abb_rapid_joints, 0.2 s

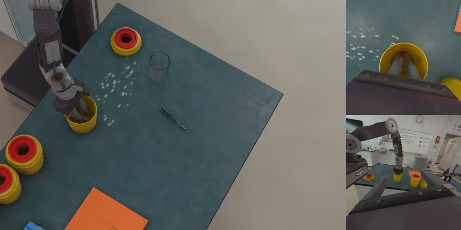R joints 22 44 108 68 95 4, 405 -63 326, 0 100 -10, 93 4 36, 110. L joints 31 52 112 -63 16 120, 361 446 49, 0 29 -96, 100 0 0, 23. Torso joints 762. Camera 863 962 1710, -37 -14 -92, -51 86 7
T_ROB_R: MoveAbsJ [21.6,44.5,108.0,68.1,94.8,4.2], vmax, fine, tool0;
T_ROB_R: g_MoveTo 110.0;
T_ROB_L: MoveAbsJ [31.2,51.7,111.5,-62.9,16.4,119.8], vmax, fine, tool0;
T_ROB_L: g_MoveTo 23.3;
Set_torso [762.1];

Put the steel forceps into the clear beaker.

T_ROB_L: MoveAbsJ [31.2,51.6,111.6,-63.0,16.4,119.8], vmax, fine, tool0;
